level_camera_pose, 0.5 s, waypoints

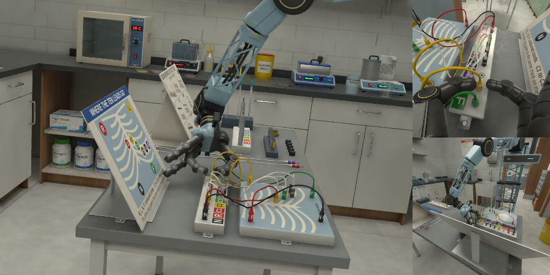R 56 443 1395, 7 53 -84, -99 -2 -10, 17, tips 0 -21 158, 30 125 157, 0 19 160, -30 123 158. Camera 1298, 2 24 97, 100 -9 0
R514611599507553416401498490017t500500500i500500500m500500500r500500500

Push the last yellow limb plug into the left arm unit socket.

R514608599508563423400500490016i500499500r500502499
